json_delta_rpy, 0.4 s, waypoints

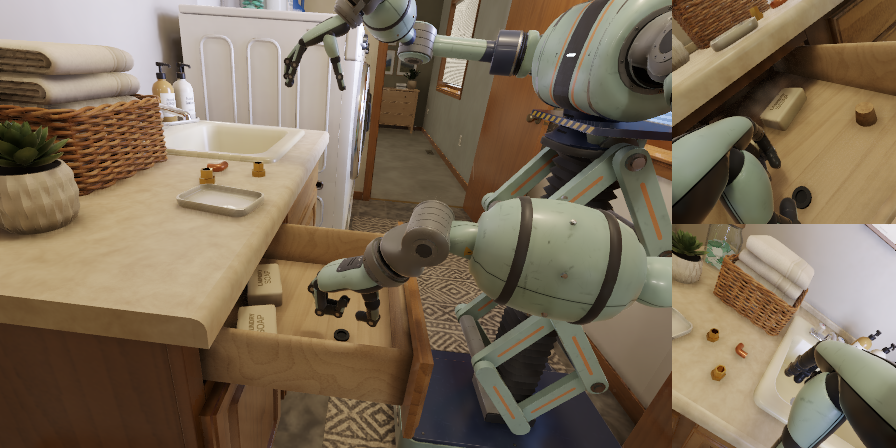R 633 -5 358, 0 0 -100, 100 0 0, 96, tips 15 -12 123, 21 106 124, 4 106 125, -13 107 122. L 517 376 44, -3 -10 -99, -95 32 -1, 22, tips 17 -21 106, 17 -73 107, 6 -43 74, -10 -40 66. Camera 511 805 403, 6 -90 -42, -99 -10 7

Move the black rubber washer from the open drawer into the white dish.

{"right": {"position": {"x": -0.2, "y": -0.2, "z": 0.2}}, "left": {"position": {"x": -1.9, "y": -4.4, "z": -50.8}, "rotation": {"roll": 0.1, "pitch": -0.1, "yaw": 0.0}, "grip": 0.24, "thumb": {"thumb_x": 0.0, "thumb_y": 0.1, "thumb_z": 0.0}, "index": {"index_x": 0.0, "index_y": -0.1, "index_z": 0.0}, "middle": {"middle_x": 0.0, "middle_y": 0.0, "middle_z": -0.1}, "ring": {"ring_x": -0.1, "ring_y": 0.6, "ring_z": 0.3}}}
